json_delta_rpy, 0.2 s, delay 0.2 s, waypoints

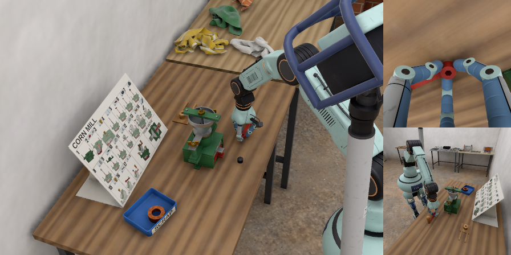R 555 -101 815, 0 -1 -100, 58 81 -1, 18, tips 0 -16 146, 16 10 146, -15 8 146. Base. Camera -318 901 2075, 56 -48 -67, -68 -73 -6

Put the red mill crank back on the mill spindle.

{"arm": {"position": {"x": 0.5, "y": 2.0, "z": 41.3}, "rotation": {"roll": -0.1, "pitch": 0.0, "yaw": 0.8}, "grip": 0.03, "thumb": {"thumb_x": 0.0, "thumb_y": 9.0, "thumb_z": -4.3}, "index": {"index_x": -12.7, "index_y": -8.0, "index_z": -6.7}, "middle": {"middle_x": 11.6, "middle_y": -6.9, "middle_z": -6.6}}, "base": {"forward": 0.4, "left": -0.2, "turn_left": -0.1}}
